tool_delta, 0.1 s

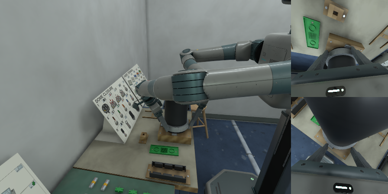R 227 519 794, -40 91 -10, -28 -2 96, 96. L 83 519 751, 40 91 10, -28 2 96, 96. Base. Camera 601, -2 41 91, 100 4 0

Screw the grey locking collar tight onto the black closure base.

R509476504486502534498 L490524505514498535498 B500500500
